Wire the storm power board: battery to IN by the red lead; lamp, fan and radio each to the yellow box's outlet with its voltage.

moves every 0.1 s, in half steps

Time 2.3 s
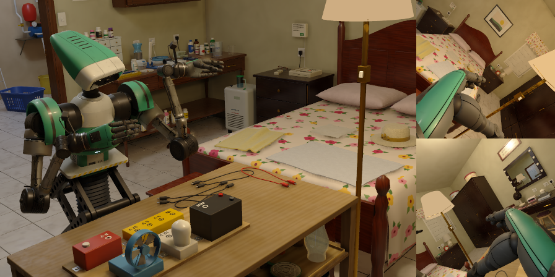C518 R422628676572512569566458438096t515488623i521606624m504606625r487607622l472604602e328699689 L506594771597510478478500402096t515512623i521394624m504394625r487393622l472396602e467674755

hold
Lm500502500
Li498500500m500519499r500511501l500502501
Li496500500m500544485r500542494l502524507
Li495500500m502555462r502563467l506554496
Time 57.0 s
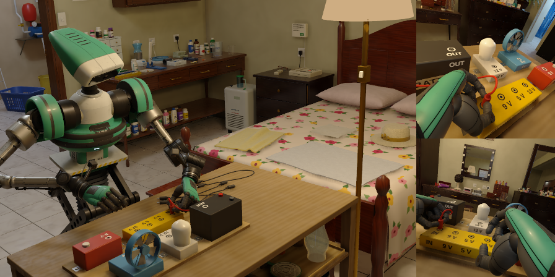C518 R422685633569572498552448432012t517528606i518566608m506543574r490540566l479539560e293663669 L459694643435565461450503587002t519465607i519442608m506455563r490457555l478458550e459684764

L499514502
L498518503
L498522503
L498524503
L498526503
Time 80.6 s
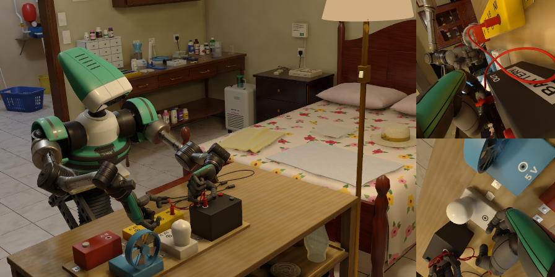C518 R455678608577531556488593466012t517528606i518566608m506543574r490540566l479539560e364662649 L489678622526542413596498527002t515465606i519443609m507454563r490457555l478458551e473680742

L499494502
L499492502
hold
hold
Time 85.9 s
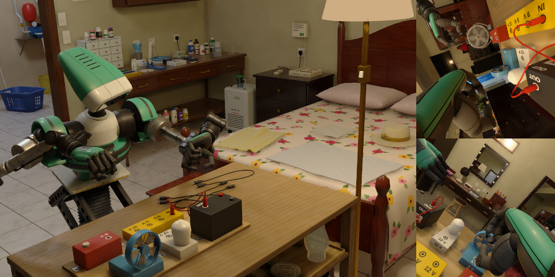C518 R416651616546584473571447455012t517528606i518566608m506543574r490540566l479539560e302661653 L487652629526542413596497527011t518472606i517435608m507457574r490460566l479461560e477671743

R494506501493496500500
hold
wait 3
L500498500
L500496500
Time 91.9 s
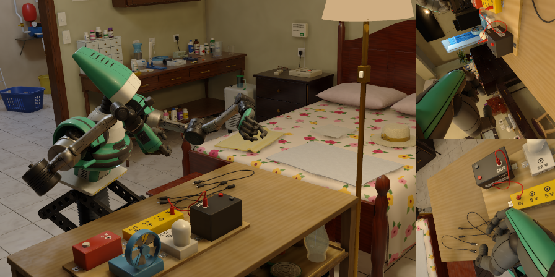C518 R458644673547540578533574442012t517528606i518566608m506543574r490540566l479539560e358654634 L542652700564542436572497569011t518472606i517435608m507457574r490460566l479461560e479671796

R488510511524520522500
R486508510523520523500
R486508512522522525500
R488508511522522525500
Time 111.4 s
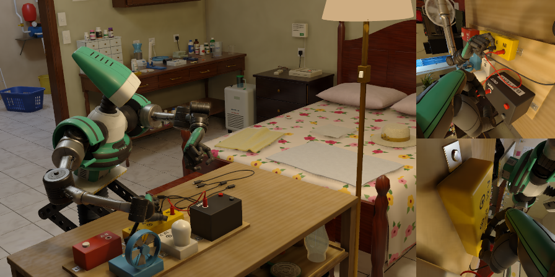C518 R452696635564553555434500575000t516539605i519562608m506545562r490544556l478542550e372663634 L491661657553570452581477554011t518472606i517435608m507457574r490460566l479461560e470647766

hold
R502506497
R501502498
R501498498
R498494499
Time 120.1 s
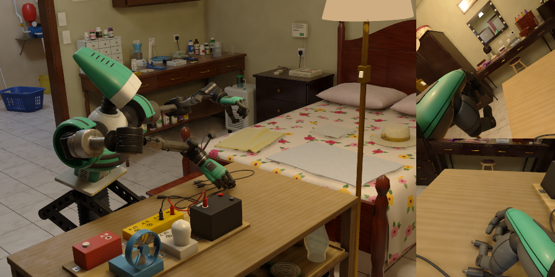C518 R512705718548583528550500414012t517528607i517566608m506544574r490540566l479539559e426636664 L529652762540584463438554557011t518472606i517435608m507457574r490460566l479461560e458658863

R507516505
R503516502
R500512500
R498510499
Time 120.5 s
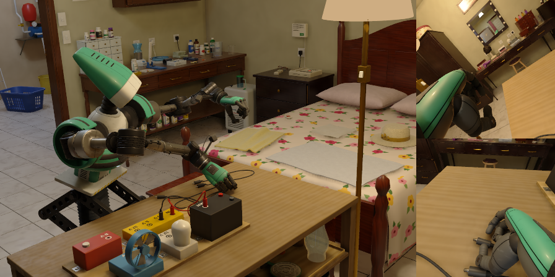C518 R513708718547583529552500414012t517528607i517566608m506544574r490540566l479539559e427638665 L529652762540584463438554557011t518472606i517435608m507457574r490460566l479461560e458658863

R500508500
R500508500
R500506500
hold
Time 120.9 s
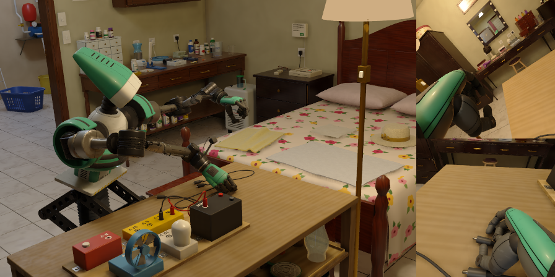C518 R513710718547583529552500414012t517528607i517566608m506544574r490540566l479539559e427639665 L529652762540584463438554557011t518472606i517435608m507457574r490460566l479461560e458658863

hold
R500504500
R500506500
Rl501501500
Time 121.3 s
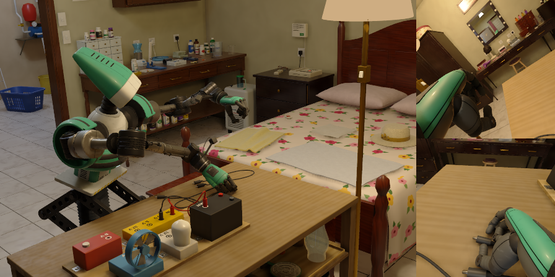C518 R513710718548583529552500414012t518528607i517566608m506544574r490540566l479539559e428639665 L529652763540584463438554557011t518472606i517435608m507457574r490460566l479461560e458658863

hold
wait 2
Rt500505500i501495500
hold
Ri501495500
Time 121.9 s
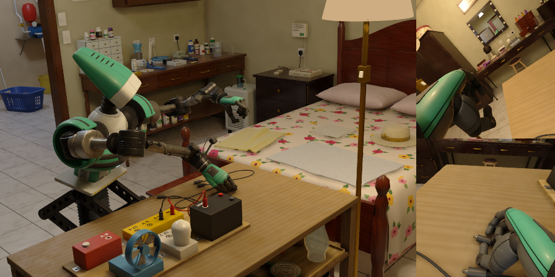C518 R513710718547583529552500414007t518531607i518562608m506544574r490540566l479539559e428639665 L529652763540584463438554557011t518472606i517435608m507457574r490460566l479461560e458658863

Rt499497500i500495500
R498506499501500498500i500495500
Ri500495500l499500500
Ri501495500
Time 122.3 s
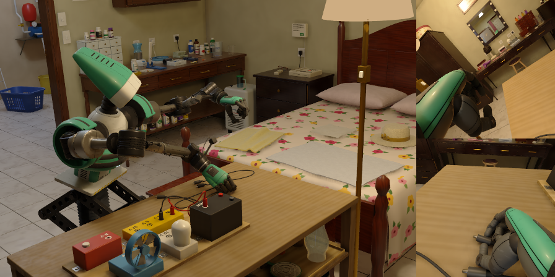C518 R513710718548583529552500414006t518529606i518557608m506544574r490540566l479539559e428639665 L529652763540584463438554557011t518472606i517435608m507457574r490460566l479461560e458658863

Rt500499500i501495499
Rt500507498i501493496m500500499r500500499l500500499
Rt501516494i502487491m500500497r500500497l501500497
Rt502522490i504483487
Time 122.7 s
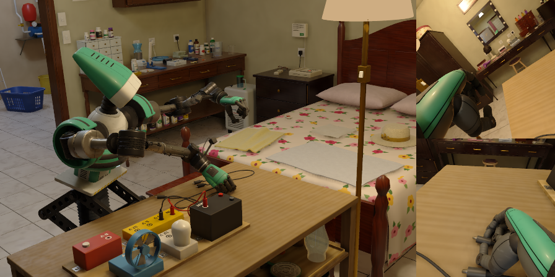C518 R513710718548583529552500414003t518531606i519554608m506544573r490540565l479539558e428639665 L529652763540584463438554557011t518472606i517435608m507457574r490460566l479461560e458658863

Rt502521489i504482487m500500497r500500497
Ri504480486m500500497r500500497l501500498
Rt502520488m500500497l501501498
Rt502520488m500500497r500500497l500500498
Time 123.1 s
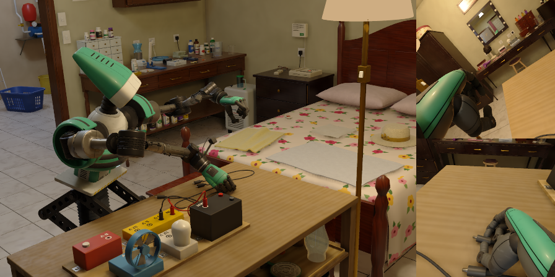C518 R513710718548583529552500414002t518533607i519555609m507544569r490540561l479540555e427639665 L529652763540584463438554557011t518472606i517435608m507457574r490460566l479461560e458658863

Rm500500497r500500497l500500498
hold
Ri505479485m500500497r500501497l500501498
hold
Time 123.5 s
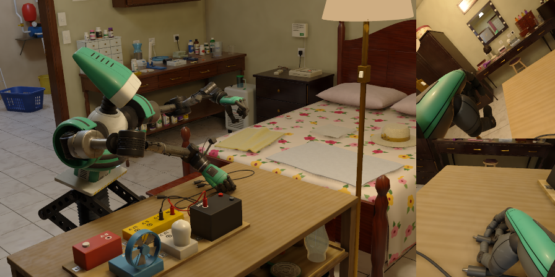C518 R513710718548583529552500414002t518533607i519555609m507544566r490540558l479540553e427639665 L529652763540584463438554557011t518472606i517435608m507457574r490460566l479461560e458658863

Rm500500497
Rm500501498r500501499l500501499
hold
hold
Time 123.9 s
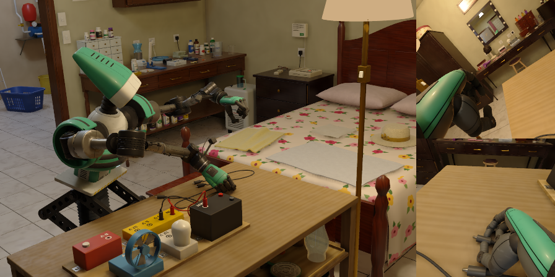C518 R513710718548583529552500414002t518533607i519555609m507545563r490541557l478541551e427639665 L529652763540584463438554557011t518472606i517435608m507457574r490460566l479461560e458658863

Rr499501499
hold
hold
R500488500
R498466499
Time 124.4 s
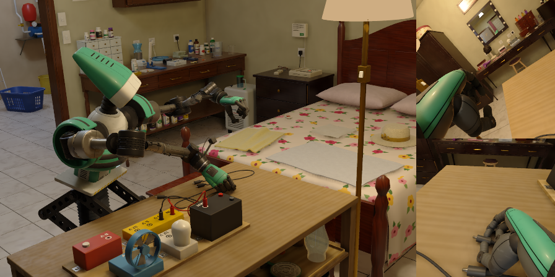C518 R513710718548583529552500414002t518533607i519555609m507545563r490542556l478542551e427639665 L529652763540584463438554557011t518472606i517435608m507457574r490460566l479461560e458658863

R493440500503502500500t502519488i504480486r500501499e486464492
R481428499506504502500t501514492i503484490m500500499l500501499
R471424496518508503500t501510495i503488493
R464430492528512505500t501511494i502487492
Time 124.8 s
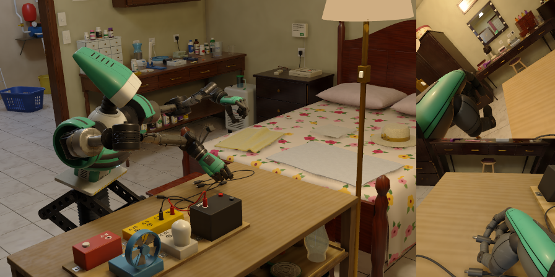C518 R509696718548581532549506413002t517533607i518555609m507545562r490543555l478542550e423632661 L529652763540584463438554557011t518472606i517435608m507457574r490460566l479461560e458658863

R463440486533516506500t501513493i503485491
R462450485534516507500t502515491i504483489l501499500
R464456485536518508500t502517490i503482487
R465460483536518508500t502519488i504480485m500500501
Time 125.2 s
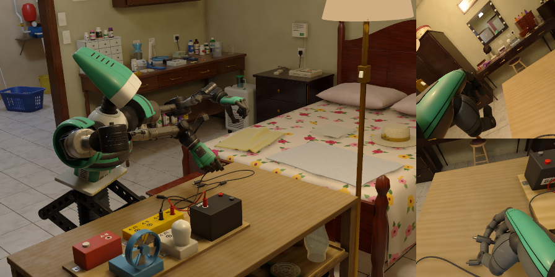C518 R503686716549575544539526412002t517533607i519555609m507545562r490543555l478542550e414630653 L529652762540584463438554557011t518472606i517435608m507457574r490460566l479461560e458658863

R465464483535518510500t503520487i505479484
R465468483533518509500
R467472481533520509500e459502471
R469474481533520509500t503519489i505480486e460502474
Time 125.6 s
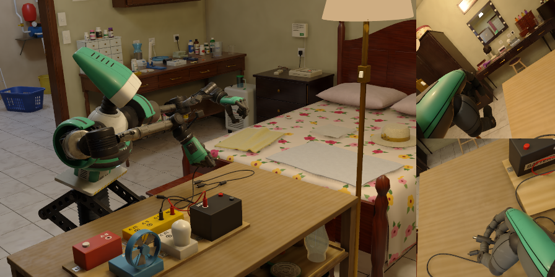C518 R495677712552565555523551417002t518533607i518555609m507545563r490543555l478542550e406631646 L529652762540584463438554557011t518472606i517435608m507457574r490460566l479461560e458658863

R469474481535520510500t503519488i505479485
R469476481534520511500i505480486
R468480480532520510500t502516490i504483488m500500499
R471480479532520510500t502518489i504481486
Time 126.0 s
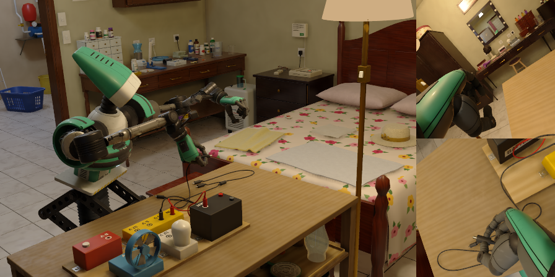C518 R489672708557555561507571430002t518533607i518555609m507545563r490543555l478542550e397633641 L529652762540584463438554557011t518472606i517435608m507457574r490460566l479461560e458657863

R471480479531520512500t503519488i505479485
R471482479531520512500t502518489i504481486 L497498498
R471484479529522511500t502514492i503484490r500501500 L490494483501506496500
R472484480531522512500t502511494i503487492 L482490463500512493500
